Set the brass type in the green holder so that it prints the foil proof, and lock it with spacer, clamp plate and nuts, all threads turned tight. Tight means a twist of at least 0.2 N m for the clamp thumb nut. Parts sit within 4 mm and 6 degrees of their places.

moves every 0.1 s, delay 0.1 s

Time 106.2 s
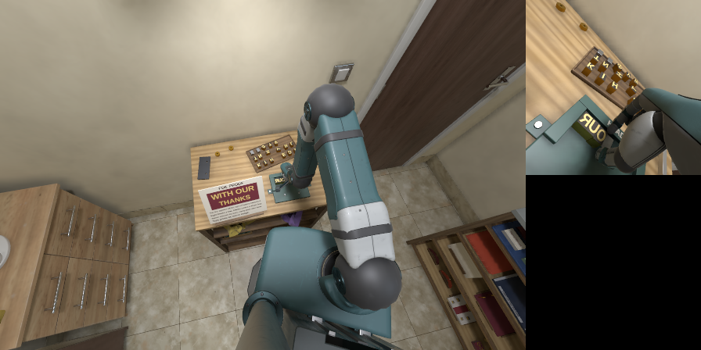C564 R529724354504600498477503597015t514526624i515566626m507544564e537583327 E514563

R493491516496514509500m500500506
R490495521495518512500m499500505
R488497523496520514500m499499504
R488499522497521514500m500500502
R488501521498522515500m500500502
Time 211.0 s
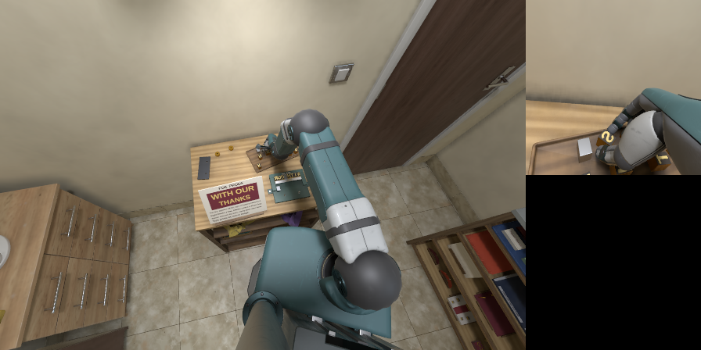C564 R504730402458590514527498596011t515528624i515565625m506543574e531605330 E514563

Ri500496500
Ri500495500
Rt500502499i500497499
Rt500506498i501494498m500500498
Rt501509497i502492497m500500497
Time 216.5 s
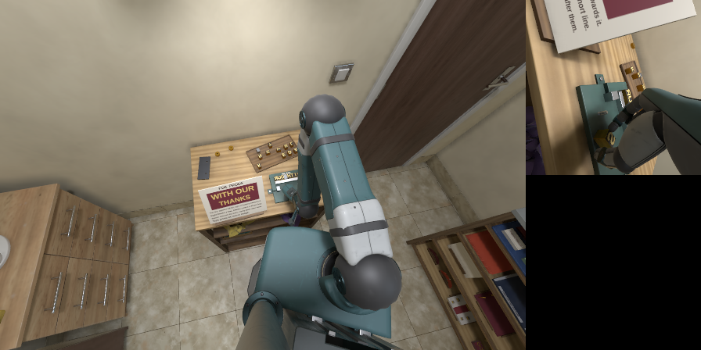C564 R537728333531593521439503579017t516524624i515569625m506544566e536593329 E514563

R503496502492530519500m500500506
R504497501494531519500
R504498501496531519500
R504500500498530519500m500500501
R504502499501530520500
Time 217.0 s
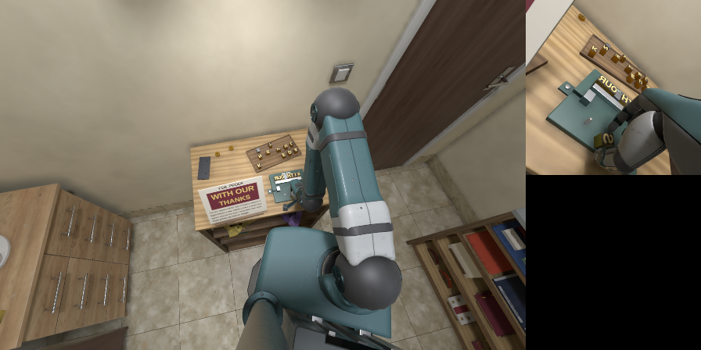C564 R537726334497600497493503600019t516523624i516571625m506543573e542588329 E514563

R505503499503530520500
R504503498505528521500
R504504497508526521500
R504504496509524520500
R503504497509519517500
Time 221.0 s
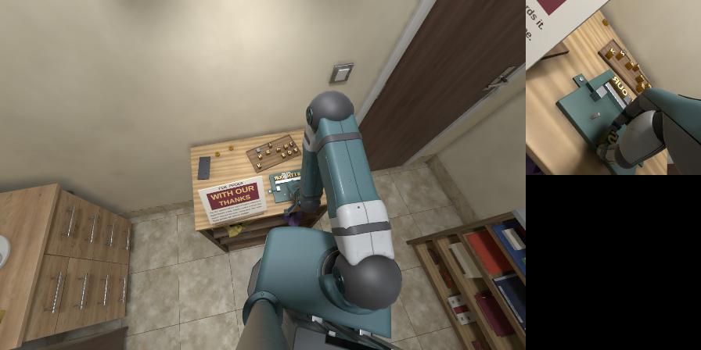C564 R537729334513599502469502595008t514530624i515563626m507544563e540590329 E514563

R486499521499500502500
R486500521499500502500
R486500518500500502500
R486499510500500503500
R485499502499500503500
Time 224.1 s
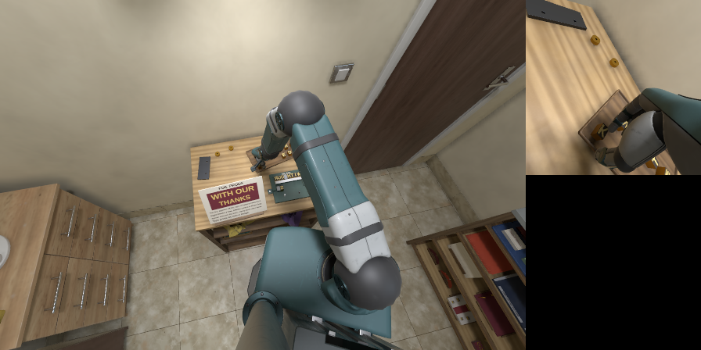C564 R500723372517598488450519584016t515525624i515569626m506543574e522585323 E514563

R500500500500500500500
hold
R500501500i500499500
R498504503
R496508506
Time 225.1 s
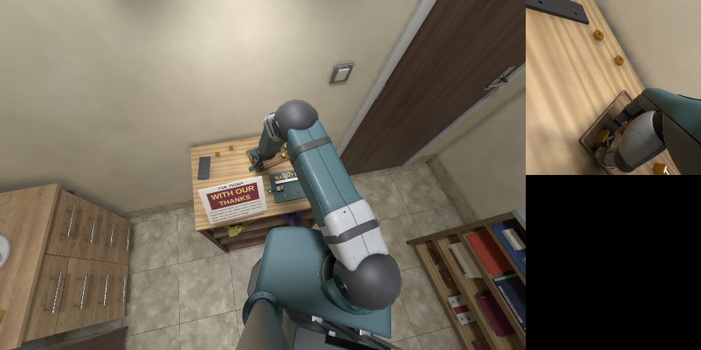C564 R498730375517598488449519584015t515525624i515568626m506543574e520592324 E514563

hold
hold
Rt501505500i500494500
R500500500
Rt500504500i500494500
Rt500499500i500498499
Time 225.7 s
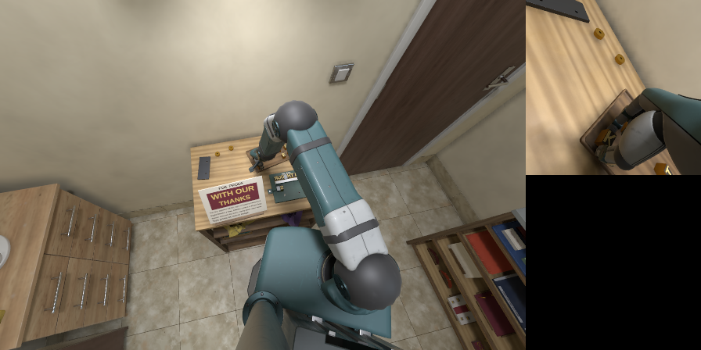C564 R498730375517598488449519584010t515528624i515564626m506543574e520593325 E514563

Rt500504499i500494498m500500499
Rt501508498i501491497m500500497
R500499500t501510498
R500495500i501492498m500500497
R500489500m500500497
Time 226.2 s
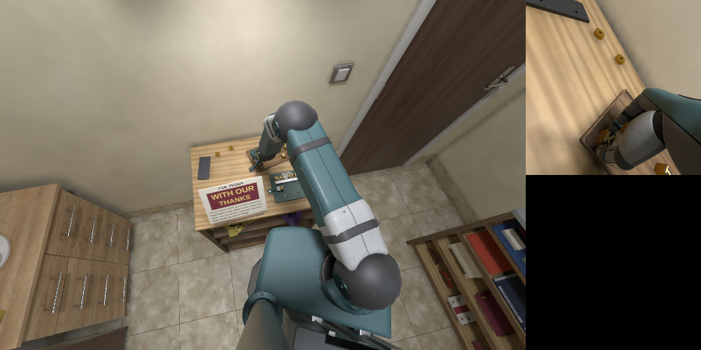C564 R498730374517598488449519584009t515529624i515562625m506544572e520593325 E514563

R501480499m500500497
R504473496m500500497
R514475485501502500500
R526481473502503501500m500500497
R535488464502504501500
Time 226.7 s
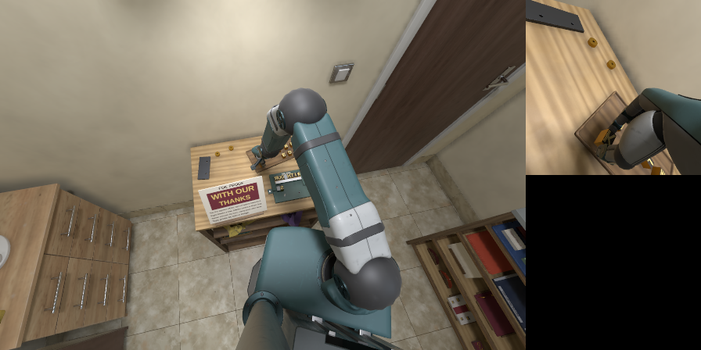C564 R502719370517598489451518585009t515530624i515563625m507544568e522582322 E514563

R539494460502505501500
R540499459502506501500m500500497
R541503459503506501500
R541506459503507500500
R540508460502508500500m500501498
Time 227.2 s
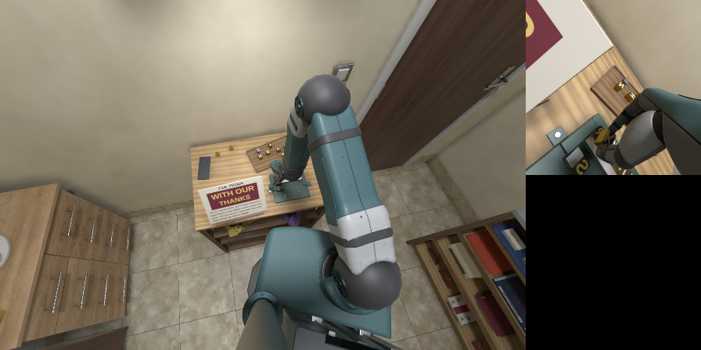C564 R522718349514599493459512591009t515530624i515563625m507544564e531574321 E514563

R536509463502508500500
R530511470502507500500
R520517481501505500500
R511521491
R504517498
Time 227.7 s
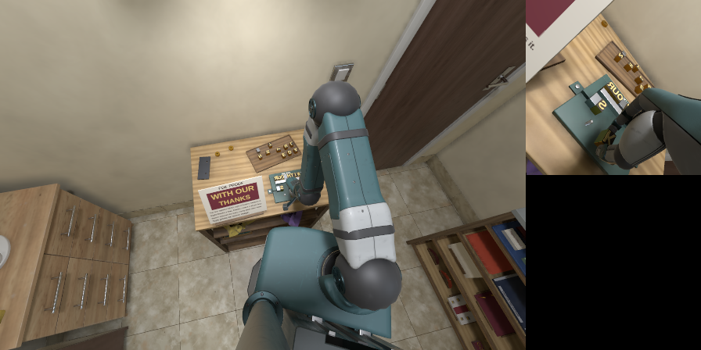C564 R536725334512599495470509595009t515530624i515563625m507545562e539581327 E514563

R502510500500501500500
R502505501499508504500
R502503500498516509500
R503502500498522512500
R503502500499525514500
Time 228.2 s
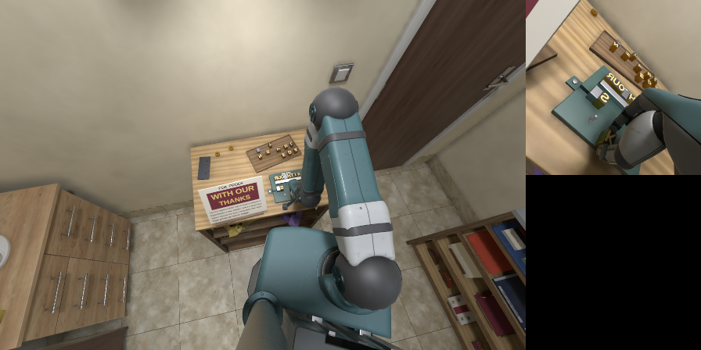C564 R537729334505600492481509598009t515530624i515562625m507545562e541587329 E514563

R503502499500526515500
R504502498501526515500
R504502498503525515500
R503502498504524515500
R503502498505522515500
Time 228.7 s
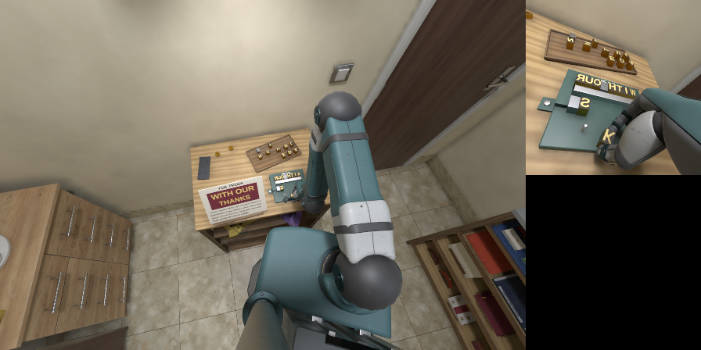C564 R537729334473596500528508596009t515530624i515562625m507545562e545591330 E514563

R502503497506519514500
R501503498506516512500
R501502498505512510500
R500502499504507506500
hold
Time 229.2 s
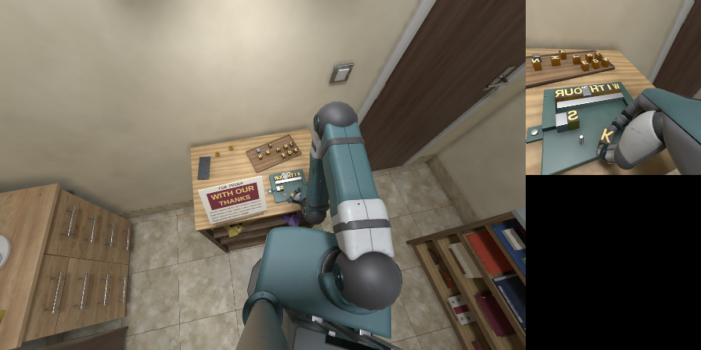C564 R538729334455587519553509585009t515530624i515562625m507545562e546600332 E514563

hold
R500501500t501506498i501494498
R500500500t500502500i500498500
Rt500499500i500501500
R499499500499499499500t500497500i500503500
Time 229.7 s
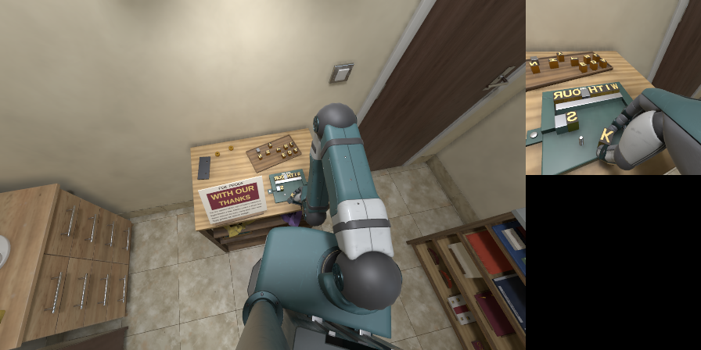C564 R538729334455587520553508584010t515529624i515562625m507545562e547602332 E514563

R499498501497494495500t500495500i500505500
R498497502495488490500t500494500i500508500m500499505
R497497502494481486500t500496500i500506500m500499506
R497496502494476483500i500503500m500501507
R497495502496474482500t501500500m500500506
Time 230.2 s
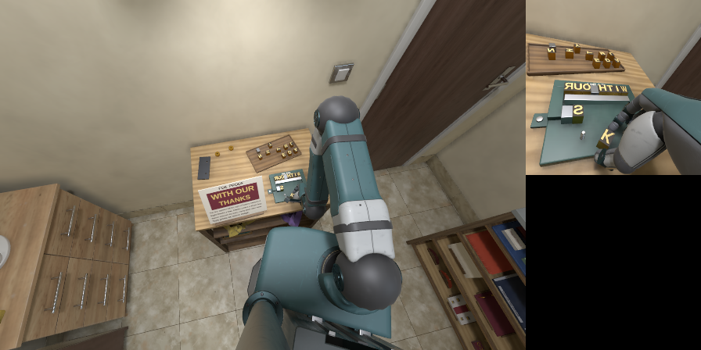C564 R537728334467594505536507593019t515523624i515570625m507544567e545595331 E514563

R497495502497473482500m500500505
R496497501499472482500m499500502
R496498500501472483500m499500502
R496499500503472483500
R496501499504472483500
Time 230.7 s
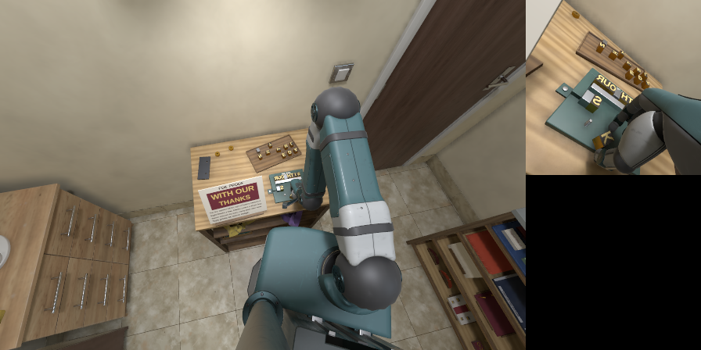C564 R537727334500600495488505599020t515523624i515571625m506544572e542587329 E514563

R496502498506472483500m500500501
R497502497508472483500
R497503497510473484500
R497503497512476485500m500500501
R498503497511481488500
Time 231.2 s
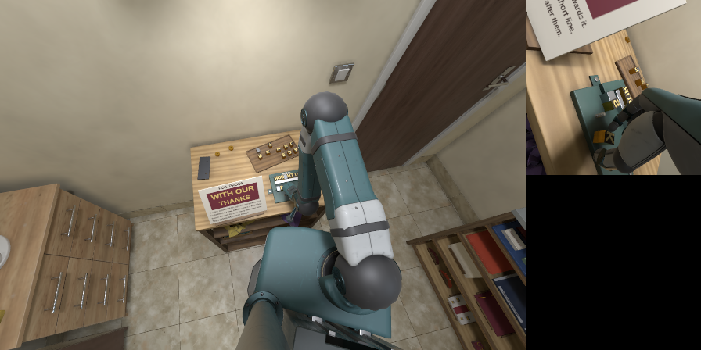C564 R536728334529594517442503582019t515523624i515571625m506544574e537591329 E514563

R499502497509486490500
R500501498505492494500
hold
hold
Rt500505500i500495500
hold
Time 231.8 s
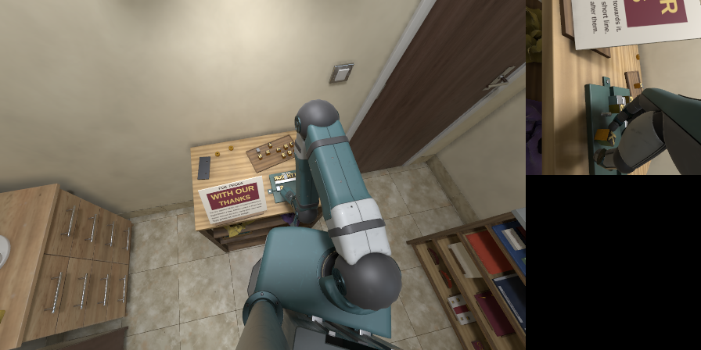C564 R536728333535588533429502570019t515523624i515571625m506544574e534597330 E514563

Rt500505500i500495500
Rt500505500i500495500
Ri500495500
Rt499504500i500495500
Rt499504500i500494500
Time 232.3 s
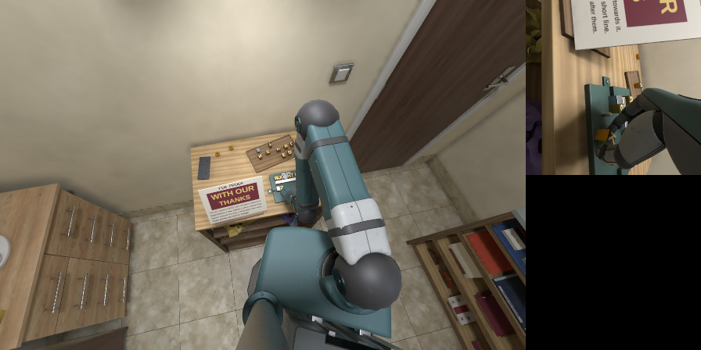C564 R536728333535588532429502570009t516530624i516564626m506544574e534597330 E514563

Rt499504500i500494500
Rt500502499i500497499
Rt501506498i501494498m500500498
Rt501510497i501491496m500500497
hold
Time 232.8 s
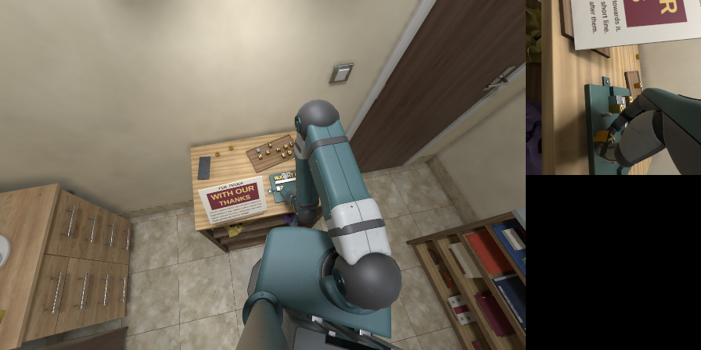C564 R536728333535588532429502570006t515531625i515560626m506544574e534597330 E514563

R500500500500501501500t501510497i502491497m500500497
R500501502496507505500m500500497
R500502503492513509500m500500497
R500501503490518513500m500500497
R501501503490521514500
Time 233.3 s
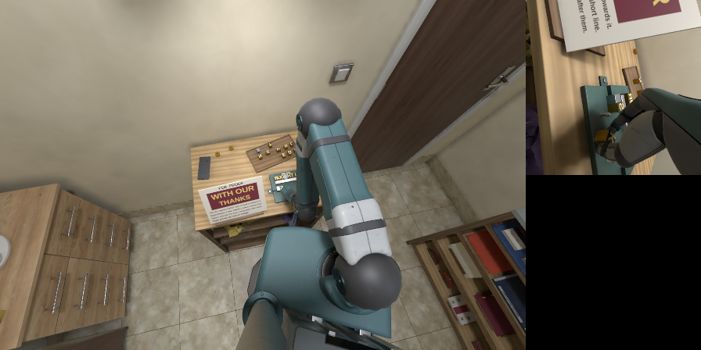C564 R536729334532592524436502577004t515533624i516559625m506544569e535595330 E514563

R502501503491523515500m500500497
R503501502493524516500
R504501501494525516500t503509498m500500497
R504501501495525516500
R504501500497525516500m500500497
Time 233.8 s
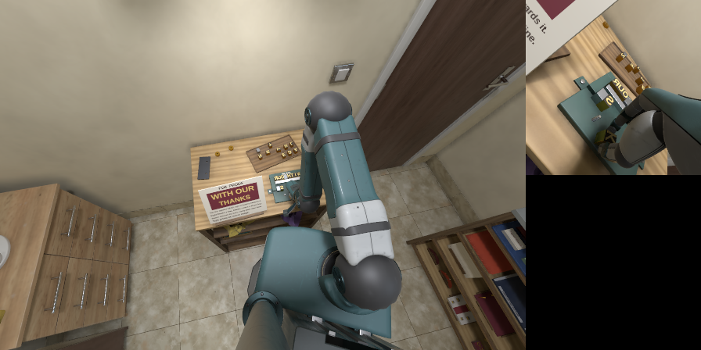C564 R536729334510600502472501596004t514533624i517559625m506544566e539590329 E514563

R504501500499525516500
R504502499500525517500
R504502498501525517500
R504502498503523517500
R503502497505522517500
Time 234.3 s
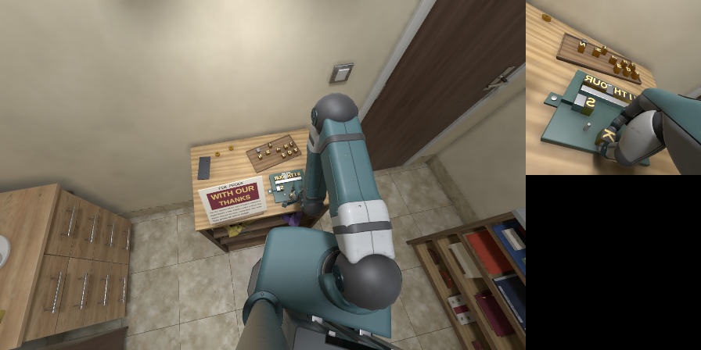C564 R537729334480598502517502599004t515533624i517559625m506544563e544593331 E514563

R503502497506520516500
R502502497506518515500
R502502498506514513500
R501502498506511511500
R500502498504507507500
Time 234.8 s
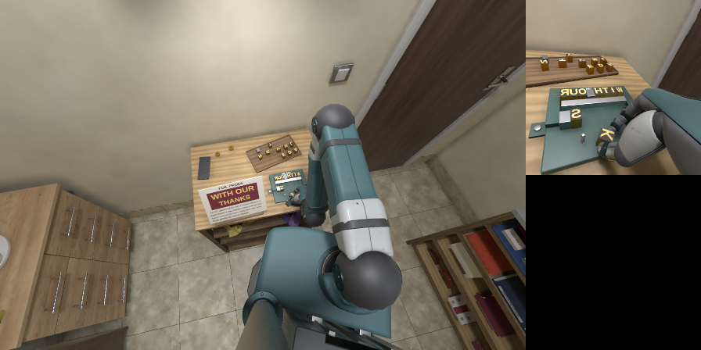C564 R537729334459589520547502589004t516533624i517559625m506544563e546603332 E514563

hold
R500501500
hold
Rt501507498i500493498
R500500500t500502499i500498499
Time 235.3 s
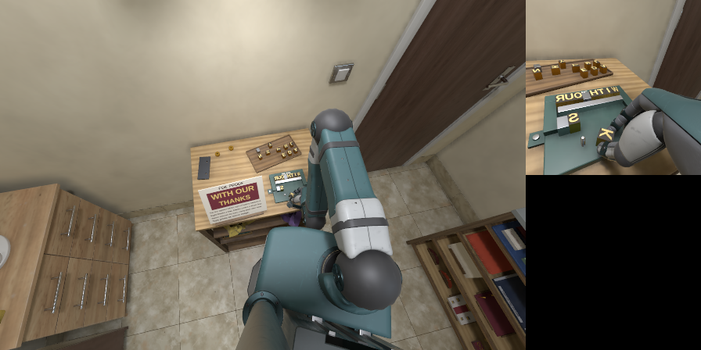C564 R537729334454584527553502585004t516533624i517559625m506544563e546607333 E514563

Rt500499500i500501500
R500499500t500497500i500503500
R500499500500499499500t500495500i500505500
R499498501497494494500t500490500i500511500m500501504
R498497502494488488500t499493500i499508500m500499504
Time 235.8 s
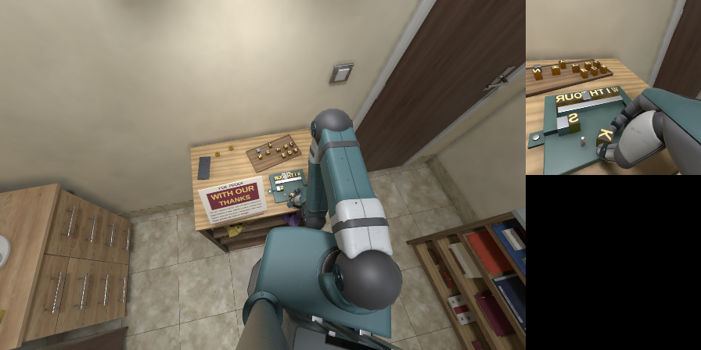C564 R537729334454585527553502585009t516530624i516562625m506544563e546607332 E514563

R497496503492482483500m500498508
R497495502492477480500m500499508
R496495502493474479500
R496496502495473480500m500500502
R496497502498472480500m500500502
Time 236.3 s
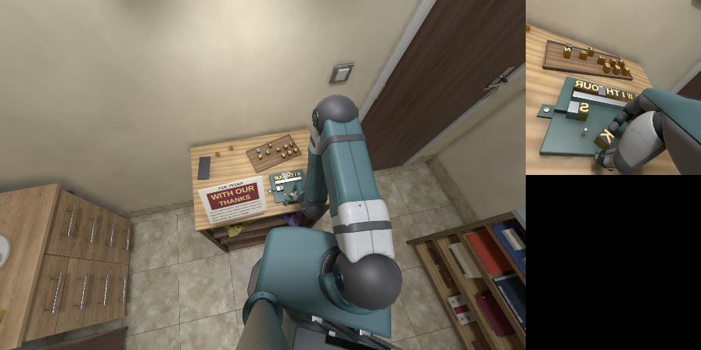C564 R537728334477597504521501598019t515523624i515570625m506543573e544593331 E514563

R496498500500471481500
R496499499502471481500
R495500499504471481500
R496502498506471481500m500501500
R496503498509471482500
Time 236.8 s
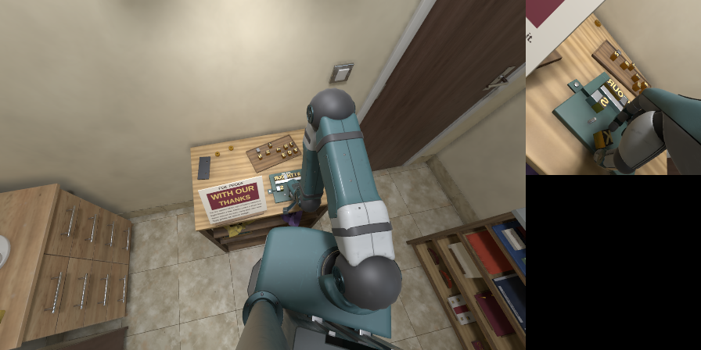C564 R536727334509600501474501597019t515523624i515570625m506543574e539588329 E514563

R497504497511473482500
R497504496512475483500
R498503496511480486500
R499502497510485490500
R500501499506492494500
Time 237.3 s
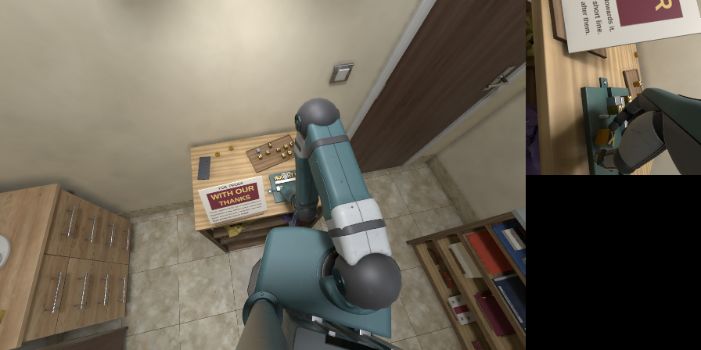C564 R536728334534588532429502571019t515523624i515570625m506544574e534596330 E514563

hold
R500500500
hold
Rt500505500i500495500
hold
hold
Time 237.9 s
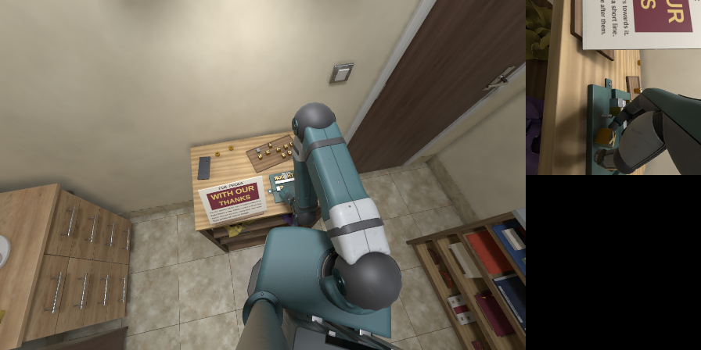C564 R536728334536585539425502566018t515523624i515570625m506544574e533599330 E514563

Rt500504500i500495500
Rt500504500i500495500
Rt500504500i500495500
Rt500501499i500498499
Rt501505498i501494498m500500498
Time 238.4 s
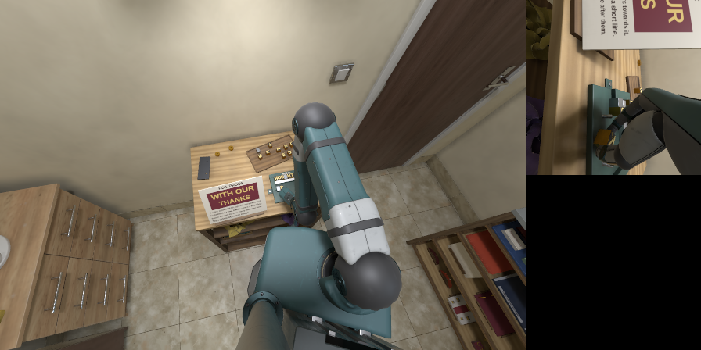C564 R536728334536585539425502566010t515529624i515564626m506544574e533599330 E514563

R500500500500501501500t501509497i502491497m500500497
R500501501496505504500i501492498
R500502502492510508500m500500497
R501501502490515511500m500500497
R502501502490518513500m500500497
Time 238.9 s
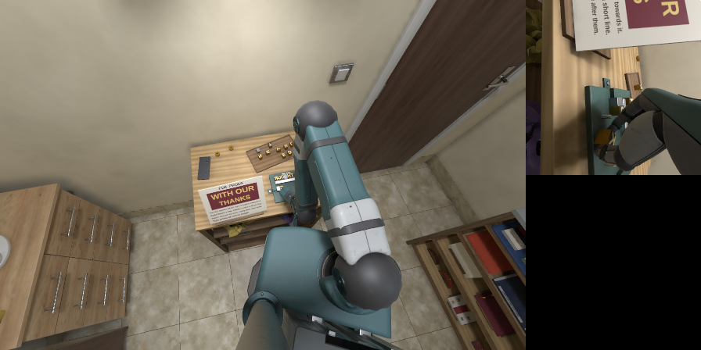C564 R535729334535588534428502570009t515530624i516563625m506544571e534597330 E514563

R503501502490520513500i501492498m500500497
R503501502491521513500
R504501501493522514500m500500497
R504501501494522514500
R504501501495521513500t502507499m500500497
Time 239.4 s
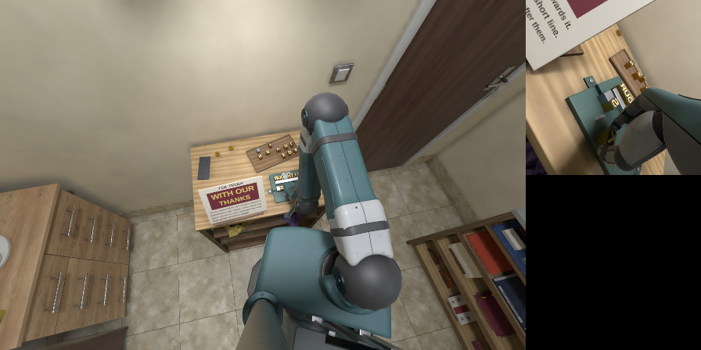C564 R536729334518598507459501591009t514530623i515563625m507544567e538591329 E514563

R503501500496519512500
R502501500498516510500
R502501500499512508500m500501498
R502501500500507504500
hold
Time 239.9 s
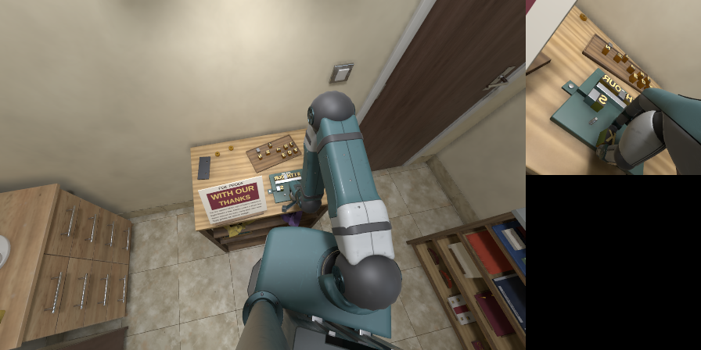C564 R536729334499600498489502599009t515530624i515563625m507544564e541591330 E514563

hold
hold
R498499503500500501500
R495498507
R491498514500500502500
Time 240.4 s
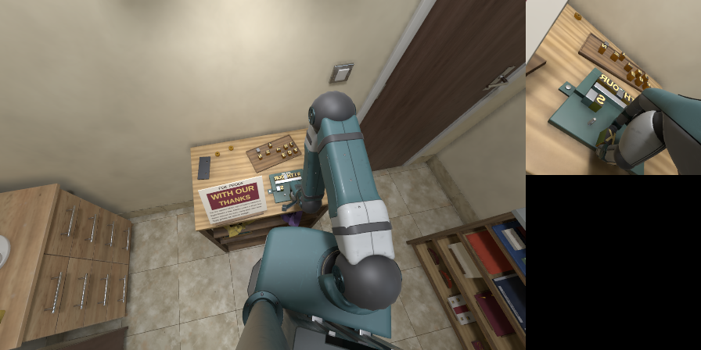C564 R536729334497600498491502600009t515530624i515563625m507545563e541591330 E514563

R490499519
R491500520499500501500
R493500518500500501500
R492500511500500502500t499508498
R491500504
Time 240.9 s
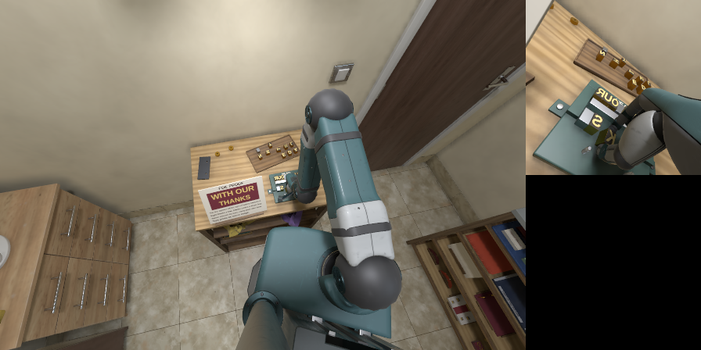C564 R532729343495600498491502600009t516530624i515563625m507545563e539588329 E514563

R493500501500500501500
R495500500500500501500
hold
R499500499
hold
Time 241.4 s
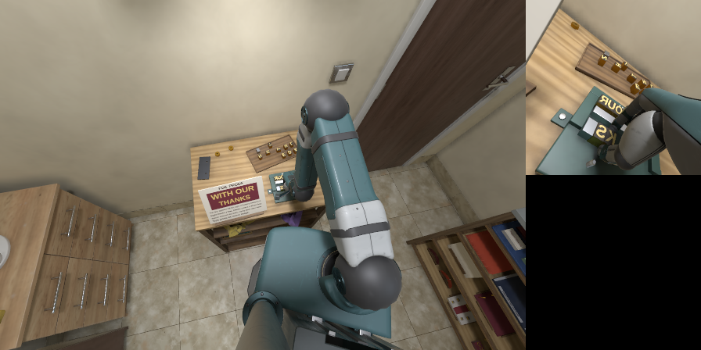C564 R528729344493600497491502600009t514530624i515563625m507545563e536588328 E514563

hold
Rt501506498i501494498
R499501500t500502500i500498500
Rt500499500i500501500
R500500500t500497500i500503500
R500495499t500496500i500504500
R500490498
